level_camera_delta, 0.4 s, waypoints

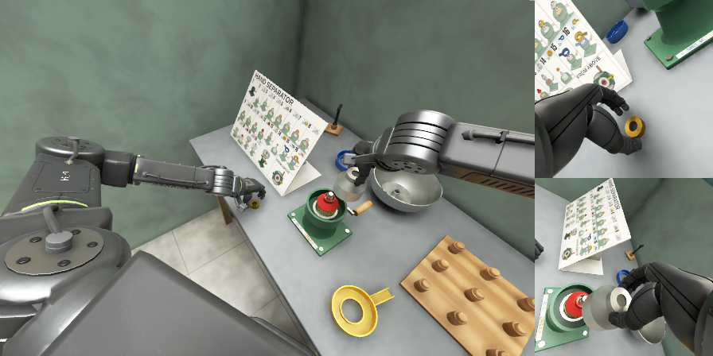R 201 372 317, 0 100 -1, 10 1 99, 33, tips 12 16 104, 20 63 105, 5 62 105, -8 35 47, -18 35 42. L -46 620 408, 0 100 0, -72 0 -69, 46, tips 12 -10 105, 20 -68 105, 5 -69 105, -8 -34 55, -18 -33 50. Base. Head 28 50. Camera 1414, 0 77 63, 100 0 0

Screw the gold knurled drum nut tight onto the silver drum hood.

R470554519501500500485t501515497i499493499m500492498r499501500l500500500 L500500500t500500500i500500500m500500500l500500500 B500500500
